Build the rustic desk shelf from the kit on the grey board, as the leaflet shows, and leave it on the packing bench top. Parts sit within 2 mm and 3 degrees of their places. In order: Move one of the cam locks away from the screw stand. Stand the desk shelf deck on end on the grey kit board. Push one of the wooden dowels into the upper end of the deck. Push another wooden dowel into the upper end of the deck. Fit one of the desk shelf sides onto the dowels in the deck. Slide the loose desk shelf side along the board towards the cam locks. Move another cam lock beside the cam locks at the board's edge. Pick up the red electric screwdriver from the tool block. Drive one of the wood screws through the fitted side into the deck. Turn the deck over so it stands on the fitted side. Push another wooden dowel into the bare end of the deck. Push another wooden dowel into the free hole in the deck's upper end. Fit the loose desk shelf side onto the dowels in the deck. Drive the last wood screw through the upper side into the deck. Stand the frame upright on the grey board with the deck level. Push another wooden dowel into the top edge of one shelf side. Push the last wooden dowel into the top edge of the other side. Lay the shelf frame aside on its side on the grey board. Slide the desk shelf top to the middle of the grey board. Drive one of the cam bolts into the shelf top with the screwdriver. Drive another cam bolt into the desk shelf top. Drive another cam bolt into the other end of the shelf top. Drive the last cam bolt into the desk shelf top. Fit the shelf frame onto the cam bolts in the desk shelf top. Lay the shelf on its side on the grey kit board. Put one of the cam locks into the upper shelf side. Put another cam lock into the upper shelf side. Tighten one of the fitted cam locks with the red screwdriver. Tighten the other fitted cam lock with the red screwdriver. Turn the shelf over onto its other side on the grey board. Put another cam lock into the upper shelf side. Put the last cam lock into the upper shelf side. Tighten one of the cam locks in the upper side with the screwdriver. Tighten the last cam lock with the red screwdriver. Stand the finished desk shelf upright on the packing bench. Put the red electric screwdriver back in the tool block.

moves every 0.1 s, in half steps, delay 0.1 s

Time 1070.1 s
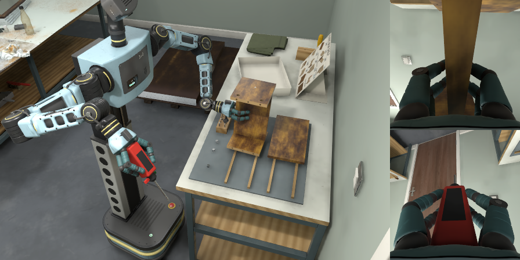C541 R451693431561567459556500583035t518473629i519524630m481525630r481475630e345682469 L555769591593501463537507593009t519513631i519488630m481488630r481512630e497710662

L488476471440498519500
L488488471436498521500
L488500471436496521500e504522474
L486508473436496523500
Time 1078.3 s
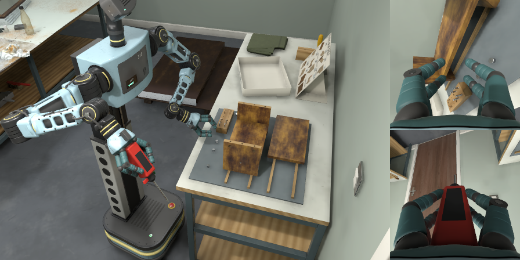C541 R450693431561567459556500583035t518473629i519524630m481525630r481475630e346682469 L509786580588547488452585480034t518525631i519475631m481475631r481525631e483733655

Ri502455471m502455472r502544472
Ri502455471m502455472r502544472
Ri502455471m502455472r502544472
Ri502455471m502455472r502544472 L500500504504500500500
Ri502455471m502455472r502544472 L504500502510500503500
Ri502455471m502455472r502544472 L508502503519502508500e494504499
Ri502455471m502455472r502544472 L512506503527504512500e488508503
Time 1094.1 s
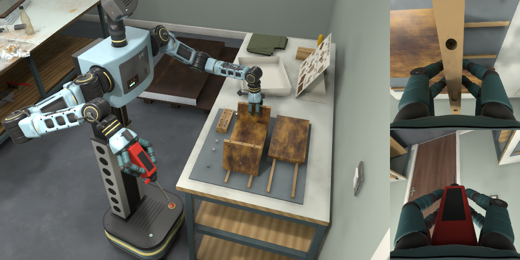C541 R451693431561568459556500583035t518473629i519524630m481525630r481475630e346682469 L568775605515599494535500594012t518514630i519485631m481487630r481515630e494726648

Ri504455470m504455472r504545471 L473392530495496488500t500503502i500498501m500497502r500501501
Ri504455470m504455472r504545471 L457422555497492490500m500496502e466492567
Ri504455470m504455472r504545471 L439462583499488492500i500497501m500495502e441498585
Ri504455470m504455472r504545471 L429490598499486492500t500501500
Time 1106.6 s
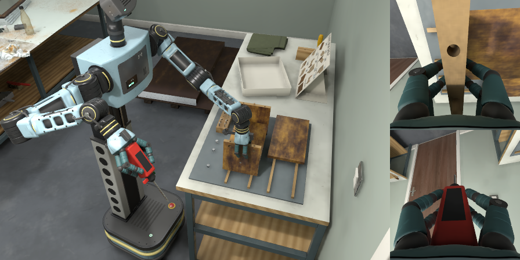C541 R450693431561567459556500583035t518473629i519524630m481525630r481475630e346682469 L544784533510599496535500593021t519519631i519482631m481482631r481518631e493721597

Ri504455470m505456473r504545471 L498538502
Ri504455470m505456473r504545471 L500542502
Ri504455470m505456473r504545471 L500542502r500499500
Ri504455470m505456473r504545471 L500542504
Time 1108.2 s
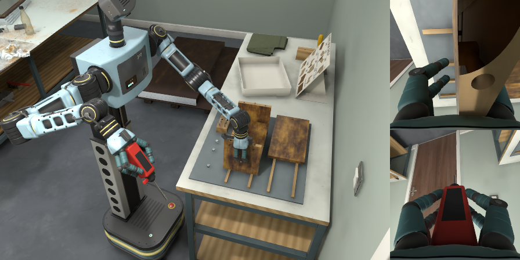C541 R451694430561568459555500583035t518473629i519524630m481525630r481475630e346682469 L544787533511599500535496594022t518520631i519482631m481482631r481522632e493721596

Ri504455470m505456473r504545471 Lr500490496
Ri504455470m505456473r504545471 L494488501496500502500t500498499
Ri504455470m505456473r504545471 Lt500502500
Ri504455470m505456473r504545471 Lt500503501r500496499
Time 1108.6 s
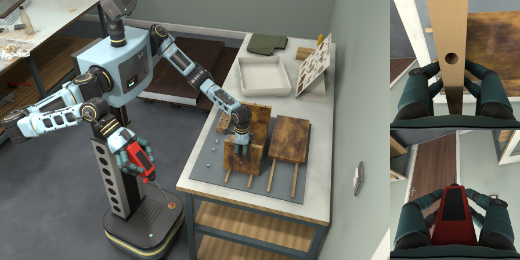C541 R450693431561567459556500583035t518473629i519524630m481525630r481475630e346682469 L544783533510599497535499594017t519514630i519482631m481482631r481515630e493722597

Ri504455470m505456473r504545471
Ri504455470m505456473r504545471 Lt500502500r500497499
Ri504455470m505456473r504545471 Lr500498500
Ri504455470m505456473r504545471 Lr500499501
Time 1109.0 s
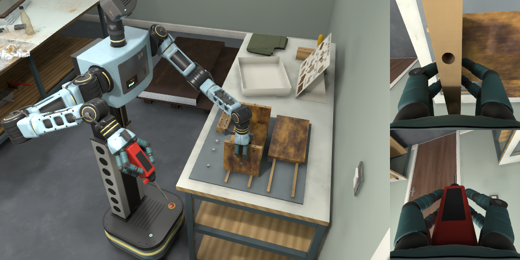C541 R450693431561567459556500583035t518473629i519524630m481525630r481475630e346682469 L544783533510599496535500594020t519518631i519482631m481482631r481514630e493722597

Ri504455470m505456473r504545471 Lr500500501
Ri504455470m505456473r504545471 L500500502r500501500
Ri504455470m505456473r504545471 L502502500r500502500
Ri504455470m505456473r504545471 L506506499r500502500
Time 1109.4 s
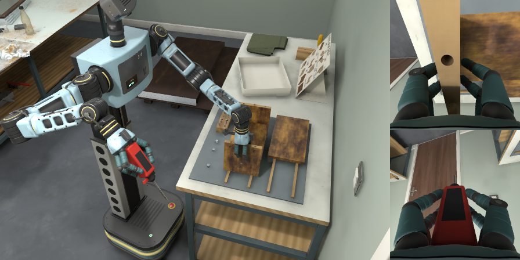C541 R450693431561567459556500583035t518473629i519524630m481525630r481475630e346682469 L544783533510599496535500594021t519518631i519481631m481482631r481515630e493721597

Ri504455470m505456473r504545471 L504514500r500503500
Ri504455470m505456473r504545471 L502522502
Ri504455470m505456473r504545471 L500528504
Ri504455470m505456473r504545471 L500528504
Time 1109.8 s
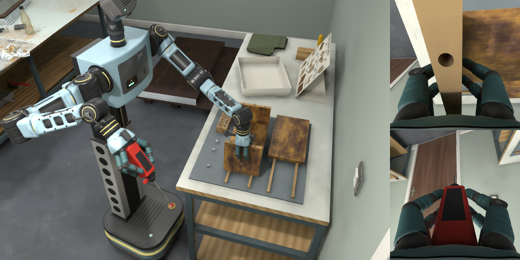C541 R450693431561567459556500583035t518473629i519524630m481525630r481475630e346682469 L545786532509599496535500594021t519518631i519481631m481482631r481518631e493720595

Ri504455470m505456473r504545471 L498526504
Ri504455470m505456473r504545471 L500532504
Ri504455470m505456473r504545471 L500536504
Ri504455470m505456473r504545471 L499540506
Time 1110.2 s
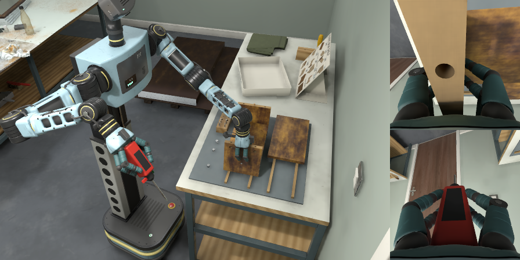C541 R449693431562567459556500583035t518473629i519524630m481525630r481475630e346682469 L544787532510599496535501593021t519518631i519481631m481482631r481518630e493718593

Ri504455470m505456473r504545471 L499540506
Ri504455470m505456473r504545471
Ri504455470m505456473r504545470
Ri504455470m505456473r504545470
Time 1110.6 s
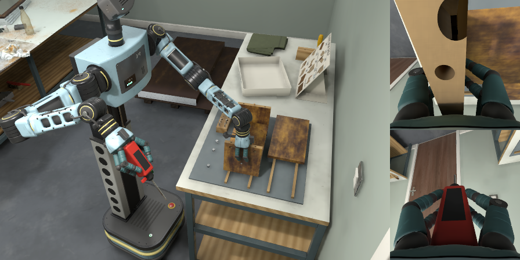C541 R449693431562567459556500583035t518473629i519524630m481525630r481475630e346682469 L544787532510599495536501593021t519518631i519481631m481482631r481518630e493718592

Ri504455470m505456473r504545471
Ri504455470m505456473r504545471
Ri504455470m505456473r504545471 L501528506502500498500t500509500i500492499m500491500r500509500
Ri504455470m505456473r504545470 L499504506502500496500
Ri504455470m505456473r504545470 L499468506501500492500
Ri504455470m505456473r504545471 L499424506497498490500
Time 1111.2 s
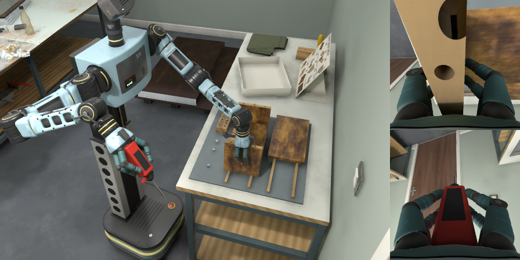C541 R449693431562567459556500583035t518473629i519524630m481525630r481475630e346682469 L544787532510599496536501593034t519526631i519475631m481475631r481525631e493721595

Ri504455470m505456473r504545471 L497382506495500486500i500498500
Ri504455470m505456473r504545470 L493360507495500486500
Ri504455470m505456473r504545470 L491370515493496483500
Ri504455470m505456473r504545470 L489408531490484479500
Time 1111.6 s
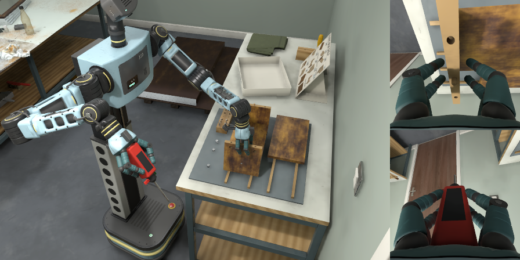C541 R450693431561567459556500583035t518473629i519524630m481525630r481475630e345682469 L545769532518598493535500593038t519527631i519473631m481473631r481527631e496723602

Ri504455470m505456473r504545471 L488450547486474477500
Ri504455470m505456473r504545471 L487482561482468474500
Ri504455470m505456473r504545470 L484496567480466474500
Ri504455470m505456473r504545470 L484502569480464474500
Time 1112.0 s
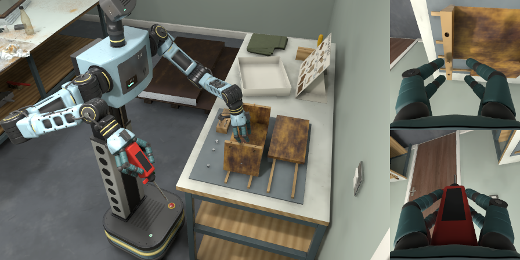C541 R450693430561567459555500583035t518473629i519524630m481525630r481475630e346682469 L543760539533594488522504597038t519527631i519473631m481473631r481527631e494730615

Ri504455470m505456473r504545470 L482504567480464474500
Ri504455470m505456473r504545470 L482504565480464474500
Ri504455470m505456473r504545470 L482506565480464474500
Ri504455470m505456473r504545470 L484506565482464474500
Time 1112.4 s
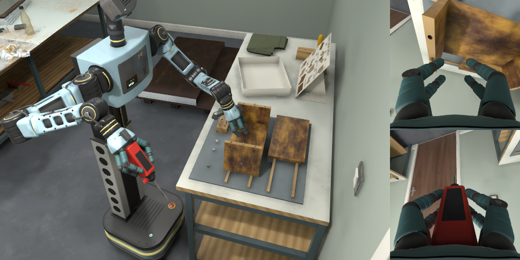C541 R450693431561567459556500583035t518473629i519524630m481525630r481475630e346682469 L541760550549586486503515599038t519527631i519473631m481473631r481527631e487737628

Ri504455470m505456473r504545470 L485506563482466474500
Ri504455470m505456473r504545470 L487504561482468474500
Ri504455470m505456473r504545470 L487504555484470479500
Ri504455470m505456473r504545470 L490504545487476483500
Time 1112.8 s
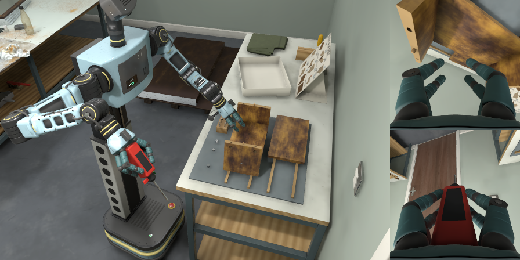C541 R450693431561567459555500583035t518473629i519524630m481525630r481475630e346682469 L539761560564576488487526596038t519527631i519473631m481473631r481527631e481740638

Ri504455470m505456473r504545470 L491504531491482487500
Ri504455470m505456473r504545470 L496502520
Ri504455470m505456473r504545470
Ri504455470m505456473r504545470
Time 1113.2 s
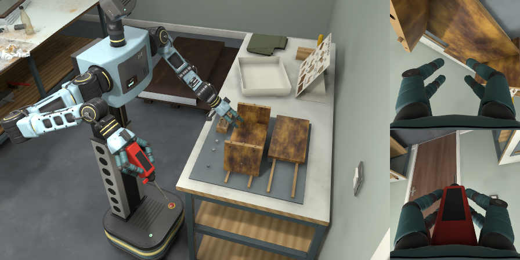C541 R450693431561567459556500583035t518473629i519524630m481525630r481475630e346682469 L538761565570571491479532592038t519527631i519473631m481473631r481527631e478741641

Ri504455470m505456473r504545470
Ri504455470m505456473r504545470
Ri504455470m505456473r504545470 L498500504500498500500
Ri504455470m505456473r504545470 L499504508498494498500
Ri504455470m505456473r504545470 L505512514493484491500e497500506
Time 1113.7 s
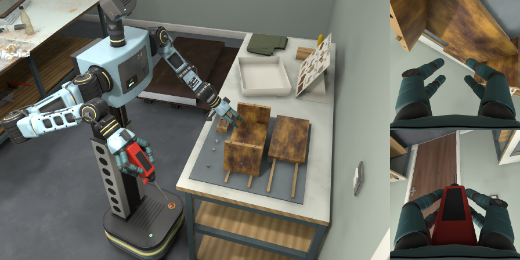C541 R450693431561567459556500583035t518473629i519524630m481525630r481475630e346682469 L538761565570571492478532592038t519527631i519473631m481473631r481527631e478741641

Ri504455470m505456473r504545470 L510522527487472485500e495500514
Ri504455470m505456473r504545470 L515530539478462476500e492500519
Ri504455470m505456473r504545470 L514536549471454467500e484502525
Ri504455470m505456473r504545470 L512538553461452459500e479500530
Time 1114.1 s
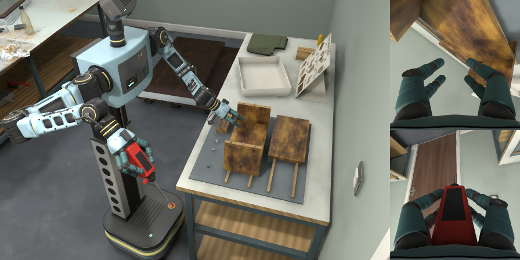C541 R450693431561567459556500583035t518473629i519524630m481525630r481475630e346682469 L540765571579561500465545582038t519527631i519473631m481473631r481527631e476741644

Ri504455470m505456473r504545470 L503540554454456450500e477500532
Ri504455470m505456473r504545470 L494538550444466445500e475498536
Ri504455470m505456473r504545470 L482536541439478443500e473498538
Ri504455470m505456473r504545470 L467532531433494444500e473496538
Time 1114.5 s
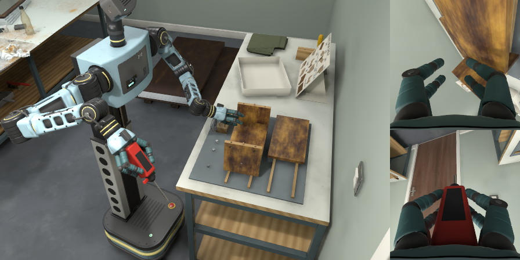C541 R450693431561567459556500583035t518473629i519524630m481525630r481475630e346682469 L541771579593536505468576556038t519527631i519473631m481473631r481527631e472741650

Ri504455470m505456473r504545470 L454532520432508450500e475494538
Ri504455470m505456473r504545470 L443532511433520460500
Ri504455470m505456473r504545470 L436530503438530471500
Ri504455470m505456473r504545470 L434530498445534481500
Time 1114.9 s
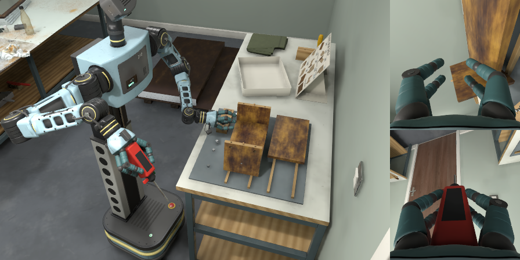C541 R450693431561567459556500583035t518473629i519524630m481525630r481475630e346682469 L532776581599510488493597523038t519527631i519473631m481473631r481527631e468740657

Ri504455470m505456473r504545470 L438526497455532488500
Ri504455470m505456473r504545470 L450522498466526495500
Ri504455470m505456473r504545470 L468514499478518498500
Ri504455470m505456473r504545470
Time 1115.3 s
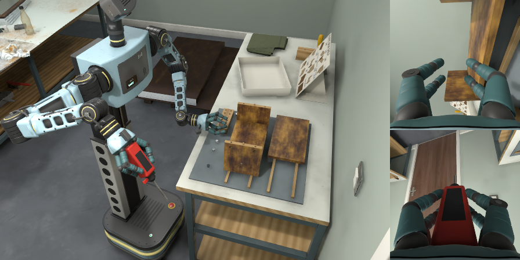C541 R450693431561567459556500583035t518473629i519524630m481525630r481475630e346682469 L523780579596500471500600501038t519527631i519473631m481473631r481527631e466739660

Ri504455470m505456473r504545470 L494502503
Ri504455470m505456473r504545470
Ri504455470m505456473r504545470
Ri504455470m505456473r504545470
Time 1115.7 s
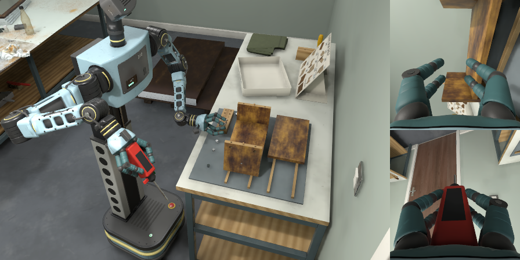C541 R450693431561567459556500583035t518473629i519524630m481525630r481475630e346682469 L522780579595500469500600500038t519527631i519473631m481473631r481527631e466739660

Ri504455470m505456473r504545470 L500506502
Ri504455470m505456473r504545470 L498540504
Ri504455470m505456473r504545470 L498578504
Ri504455470m505456473r504545470 L510598499
Ri504455470m505456473r504545470 L525590494
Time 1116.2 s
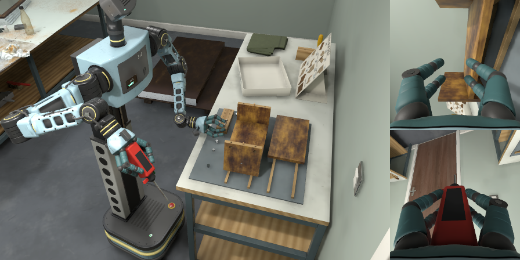C541 R450693431561567459556500583035t518473629i519524630m481525630r481475630e346682469 L522788579595499469501600500038t519527631i519473631m481473631r481527631e464742655

Ri504455470m505456473r504545470 L527558494
Ri504455470m505456473r504545470 L516528497
Ri504455470m505456473r504545470
Rt500530488i504455470m505456473r504545470
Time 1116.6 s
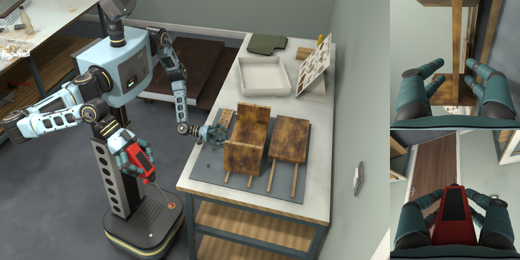C541 R450693430561567459556500583035t518473629i519524630m481525630r481475630e346682469 L526798578595499469501600500038t519527631i519473631m481473631r481527631e465745649

Ri504455470m505456473r504545470
Ri504455470m505456473r504545470 L502500502
Ri504455470m505456473r504545470 L515502493
Ri504455470m505456473r504545470 L531504485500498500500
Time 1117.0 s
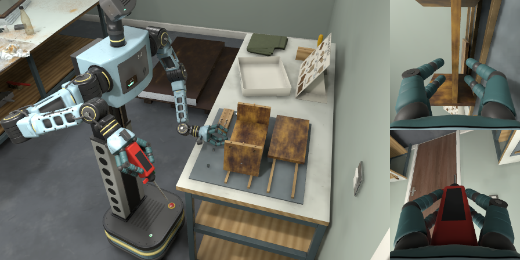C541 R450693431561567459556500583035t518473629i519524630m481525630r481475630e346682469 L526798578595500469500600500038t519527631i519473631m481473631r481527631e465745648

Ri504455470m505456473r504545470 L554502479
Ri504455470m505456473r504545470 L572502476
Ri504455470m505456473r504545470 L584500475
Ri504455470m505456473r504545470 L584500477
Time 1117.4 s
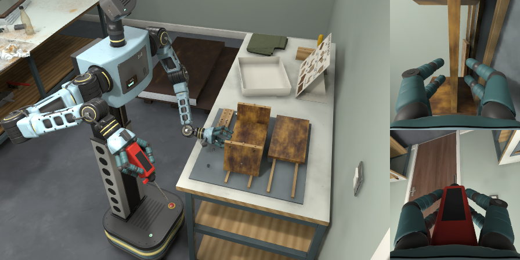C541 R450693431561567459556500583035t518473629i519524630m481525630r481475630e346682469 L536799574595499470501600500038t519527631i519473631m481473631r481527631e469745642

Ri504455470m505456473r504545470 L570498482
Ri504455470m505456473r504545470 L553498486
Ri504455470m505456473r504545470 L531498495
Ri504455470m505456473r504545470
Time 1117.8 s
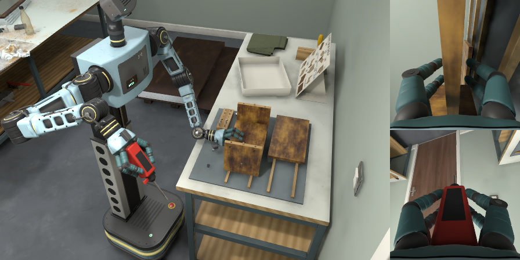C541 R450693431561567459556500583035t518473629i519524630m481525630r481475630e346682469 L548799570595499470501600500038t519527631i519473631m481473631r481527631e473745636

Ri504455470m505456473r504545470
Ri504455470m505456473r504545470
Ri504455470m505456473r504545470
Ri504455470m505456473r504545470 L500500502t500496500i500504500m500505500r500496500
Ri504455470m505456473r504545470
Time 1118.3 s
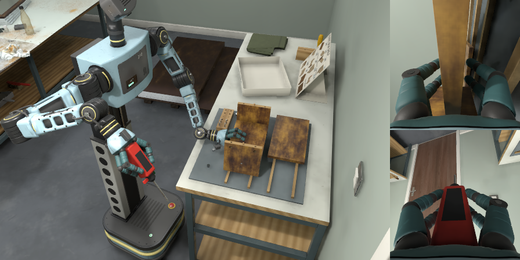C541 R450693431561567459556500583035t518473629i519524630m481525630r481475630e346682469 L548799570595500470500600500037t519526631i519474631m481474631r481526631e473745636

Ri504455470m505456473r504545470 Lt500496500i500504500
Ri504455470m505456473r504545470 Lt500496500i500504500m500505500r500496500
Ri504455470m505456473r504545470 Lt500496500i500504500
Ri504455470m505456473r504545470 Lt500496500i500504500m500505500r500496500
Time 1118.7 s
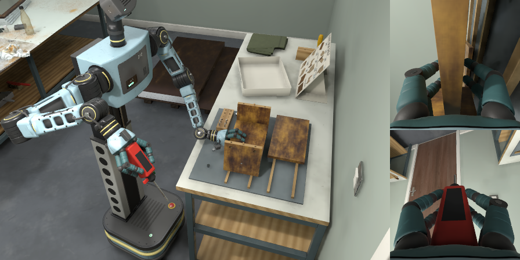C541 R450693431561567459556500583035t518473629i519524630m481525630r481475630e346682469 L549799570595500470500600500026t519521631i519479631m481480631r481522630e473745636

Ri504455470m505456473r504545470 Lt500496500i500504500m500504500r500496500
Ri504455470m505456473r504545470 Lt500496500i500504500m500504500
Ri504455470m505456473r504545470 Lt500496500i500504500m500499500r500496500
Ri504455470m505456473r504545470 Lt500496500i500504500m500499500
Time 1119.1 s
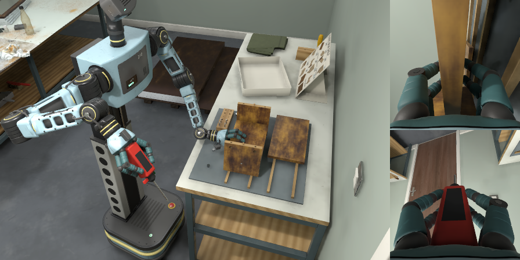C541 R450693431561567459556500583035t518473629i519524630m481525630r481475630e346682469 L549799570595500470500600500017t519516631i519483631m481483631r481518630e473745636

Ri504455470m505456473r504545470 Lt500496501i500499501r500497501
Ri504455470m505456473r504545470 Lt500496500i500499500r500497501
Ri504455470m505456473r504545470 Lt500495500i500499500r500496500
Ri504455470m505456473r504545470 Lt500499500r500495500
Ri504455470m505456473r504545470 Lr500495500
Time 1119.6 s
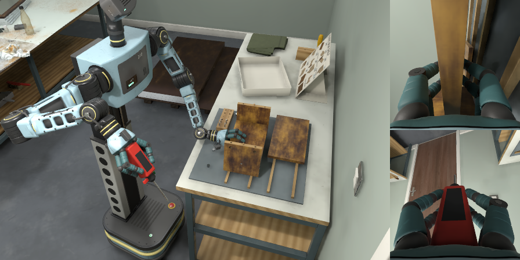C541 R450693431561567459556500583035t518473629i519524630m481525630r481475630e346682469 L549799570595500470500600500014t519512632i519481631m481481631r481513631e473745636

Ri504455470m505456473r504545470 Lr500495500
Ri504455470m505456473r504545470 Lt499491496i500512496m500512496r500489495
Ri504455470m505456473r504545470 Lt499477488i500532483m500532484r500470481
Ri504455470m505456473r504545470 Lt500468478i500545466m500545467r500457463
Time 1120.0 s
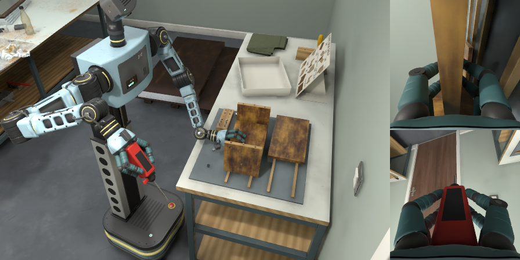C541 R450693431561567459556500583035t518473629i519524630m481525630r481475630e346682469 L549799570595500470500600500010t518510631i519484631m481484631r481510631e473745636

Ri504455470m505456473r504545470 Lt500466475i500547461m500547461r500455458
Ri504455470m505456473r504545470
Ri504455470m505456473r504545470
Ri504455470m505456473r504545470
Ri504455470m505456473r504545470
Ri504455470m505456473r504545470
Ri504455470m505456473r504545470
Ri504455470m505456473r504545470
Ri504455470m505456473r504545470
Ri504455470m505456473r504545470 L499498506500498500500 B500501498
Ri504455470m505456473r504545470 L499498508 B499502496
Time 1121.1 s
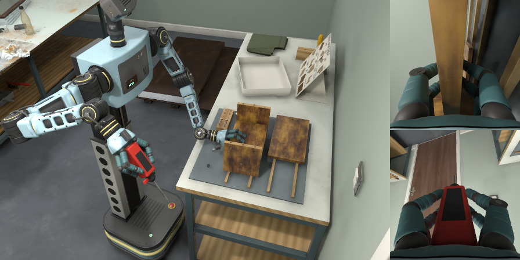C541 R450693431561567459556500583035t518473629i519524630m481525630r481475630e346682469 L549799570596500470500600500009t519509630i519484630m481484630r481509631e473745636

Ri504455470m505456473r504545470 L499498510500496500500 B499503494
Ri504455470m505456473r504545470 L499498512t500468477r500456458 B499503493
Ri504455470m505456473r504545470 L499498512500496500500 B499504492
Ri504455470m505456473r504545470 L499498512500496500500 B498505490
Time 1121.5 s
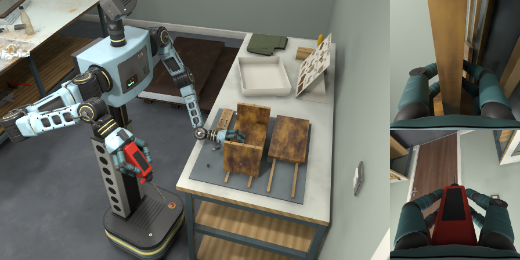C541 R447693431561567458557500582035t518473629i519524630m481525630r481475630e344682472 L549799570596500470500600501009t519509630i519484630m481485630r481509631e474745636

Ri504455470m505456473r504545470 L499498514498494500500 B497506488
Ri504455470m505456473r504545470 L498498518498494502500 B497506487
Ri504455470m505456473r504545470 L498498518500494502500 B498507486
Ri504455470m505456473r504545470 L498498520500494500500 B498507484
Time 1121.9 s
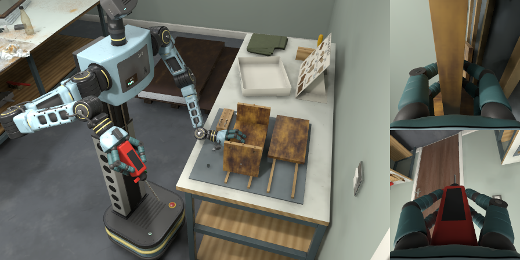C541 R442693432559567455560500580035t518473629i519524630m481525630r481475630e340682477 L548799570595500470500600500009t519509630i519484630m481485630r481509630e475745637

Ri504455470m505456473r504545470 L500498520500492500500 B497508483
Ri504455470m505456473r504545470 L500498522500492500500 B496509482
Ri504455470m505456473r504545470 L498498524500490500500 B496510481
Ri504455470m505456473r504545470 L498498526500490500500 B497510480
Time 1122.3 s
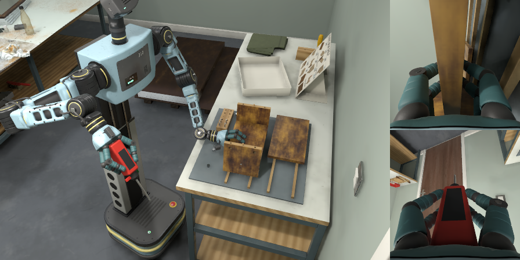C541 R435693434557567453564500577035t518473629i519524630m481525630r481475630e335682484 L548799569595500470500600501009t519509630i519484630m481485630r481509630e478745638

Ri504455470m505456473r504545470 L500498528498490500500 B497510479
Ri504455470m505456473r504545470 L500498528498490500500 B496510478
Ri504455470m505456473r504545470 L500498528500490500500 B495511477
Ri504455470m505456473r504545470 L498498528500490500500 B496511476
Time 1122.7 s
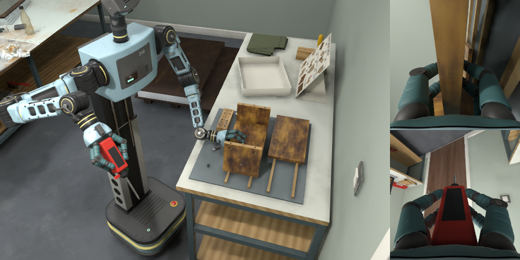C541 R426693437554567449569500573035t518473629i519524630m481525630r481475630e330682492 L548799569595500470500600500009t519509630i519484630m481485630r481509630e481745639

Ri504455470m505456473r504545470 L497498530500488500500 B496512475
Ri504455470m505456473r504545470 L499498530500488500500 B496512475
Ri504455470m505456473r504545470 L499498530500488500500 B495512475
Ri504455470m505456473r504545470 L499498532500488500500 B495512474
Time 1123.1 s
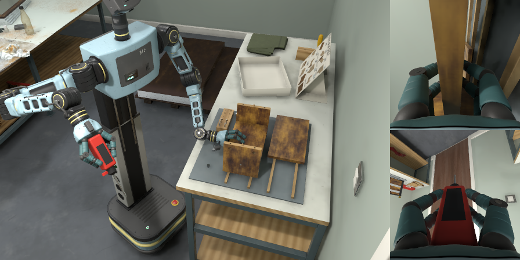C541 R417693441550567445574500568035t518473629i519524630m481525630r481475630e324682503 L548799569595500470500600501009t519509630i519484630m481485630r481509630e484746640

Ri504455470m505456473r504545470 L499498532498488500500 B495513474
Ri504455470m505456473r504545470 L499498532498488500500 B496513473
Ri504455470m505456473r504545470 L499498532500488500500 B496513474
Ri504455470m505456473r504545470 L501498532500488500500 B496513474
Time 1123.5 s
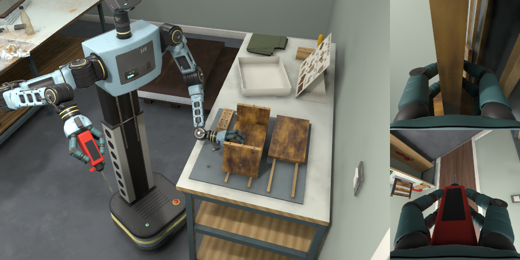C541 R407693445546567442579500562035t518473629i519524630m481525630r481475630e320682514 L548799568595500469500600500009t519509630i519484630m481485630r481509630e488746640

Ri504455470m505456473r504545470 L499498530500488500500 B495513474
Ri504455470m505456473r504545470 L499498532498488500500 B495512474
Ri504455470m505456473r504545470 L499498532500488500500 B495512474
Ri504455470m505456473r504545470 L499498530500488500500 B496512475
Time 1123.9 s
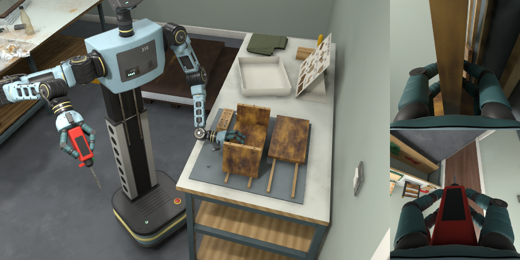C541 R398693451541567439583500556035t518473629i519524630m481525630r481475630e316682526 L548799568595500469500600500009t519509630i519484630m481485630r481509630e492746641

Ri504455470m505456473r504545470 L499498530500488500500 B496512475
Ri504455470m505456473r504545470 L500498528498488500500t500468478r500456457 B496512476
Ri504455470m505456473r504545470 L500498528500490500500 B496511476
Ri504455470m505456473r504545470 L500498528500490500500 B496511477
